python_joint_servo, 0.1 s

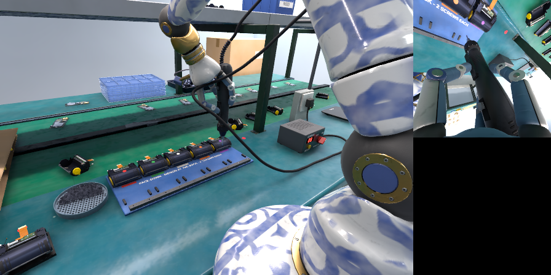R joints 9 31 7 91 -37 73 101, 508 -162 201, -19 -52 -83, 8 -85 51, 36, tips 0 -31 146, 20 12 149, -22 9 149. Torso joints 479. Base. Camera 41 283 399, 69 -57 -44, -63 -78 3
arm.servo_j([0.152, 0.533, 0.120, 1.597, -0.645, 1.280, 1.771])
arm.gripper.move(0.036)
arm.move_thumb(0.000, -0.031, 0.146)
arm.move_index(0.020, 0.012, 0.149)
arm.move_middle(-0.022, 0.009, 0.149)
torso.move(0.479)
base.move(0.000, 0.000, 0.000)

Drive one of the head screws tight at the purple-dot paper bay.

arm.servo_j([0.168, 0.461, 0.103, 1.746, -0.652, 1.208, 1.802])
arm.gripper.move(0.021)
arm.move_thumb(0.000, -0.022, 0.144)
arm.move_index(0.002, 0.000, 0.140)
arm.move_middle(-0.002, 0.002, 0.140)
